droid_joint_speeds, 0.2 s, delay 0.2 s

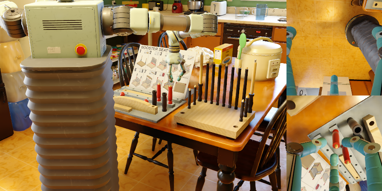R joints 66 81 -85 112 -127 88 102, 365 -456 182, 0 0 -100, 9 100 0, 33, tips 0 -25 146, 22 12 146, -21 12 147. L joints 114 43 -97 91 -114 122 -83, 512 253 464, 0 0 -100, 0 -100 0, 142, tips 0 82 147, 71 -41 147, -71 -41 147. Torso joints 471. Base. Camera -1241 -329 712, 93 2 -36, 2 -100 -2

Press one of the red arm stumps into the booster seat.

[-0.02, -0.02, 0.00, -0.02, -0.01, -0.01, 0.01, 0.76, 0.000, 0.000, 0.000, 0.000, 0.000, 0.000, 0.000, 0.000, 0.000, 0.00, 0.00, 0.00, 0.00, 0.00, 0.00, 0.00, 0.00, 0.000, 0.000, 0.000, 0.000, 0.000, 0.000, 0.000, 0.000, 0.000, 0.000, 0.000, 0.000, 0.00]
